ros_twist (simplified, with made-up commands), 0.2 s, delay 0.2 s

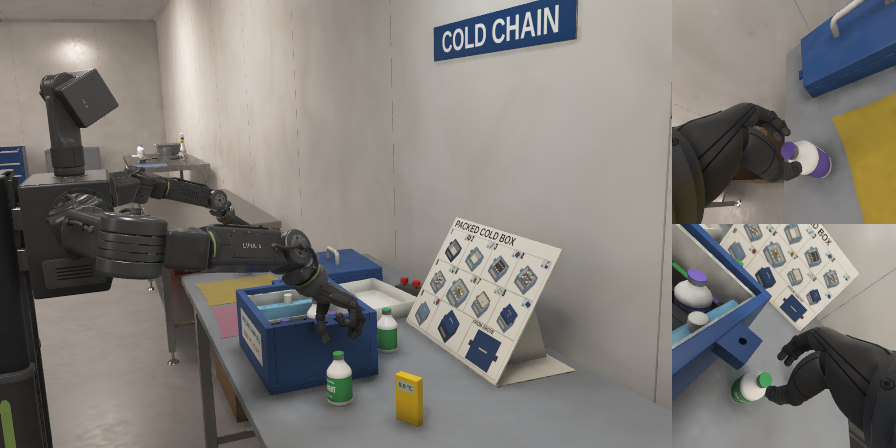R 508 -377 136, 0 0 -100, 100 1 0, 38, tips 13 14 104, 20 64 105, 5 64 105, -8 34 55, -18 33 50. L 540 662 100, 0 0 -100, -90 -43 0, 38, tips 12 -14 104, 20 -64 105, 5 -65 105, -8 -34 55, -18 -33 50. Base. Camera 129 -1454 563, 33 93 -18, 94 -34 -4

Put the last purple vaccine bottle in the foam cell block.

right_twist: {linear: {x: 0.000, y: 0.000, z: 0.000}, angular: {x: 0.00, y: 0.00, z: 0.00}}
right_gripper: {position: 0.038}
right_thumb: {thumb_x: 0.000, thumb_y: 0.000, thumb_z: 0.000}
right_index: {index_x: 0.000, index_y: 0.000, index_z: 0.000}
right_middle: {middle_x: 0.000, middle_y: 0.000, middle_z: 0.000}
right_ring: {ring_x: 0.000, ring_y: 0.000, ring_z: 0.000}
right_little: {little_x: 0.000, little_y: 0.000, little_z: 0.000}
left_twist: {linear: {x: 0.000, y: 0.000, z: 0.000}, angular: {x: 0.00, y: 0.00, z: 0.00}}
left_gripper: {position: 0.027}
left_thumb: {thumb_x: 0.000, thumb_y: -0.005, thumb_z: 0.000}
left_index: {index_x: 0.000, index_y: 0.000, index_z: 0.000}
left_middle: {middle_x: 0.000, middle_y: 0.008, middle_z: 0.000}
left_ring: {ring_x: 0.000, ring_y: 0.000, ring_z: 0.000}
left_little: {little_x: 0.000, little_y: 0.000, little_z: 0.000}
cmd_vel: {linear: {x: 0.000, y: 0.000}, angular: {z: 0.00}}
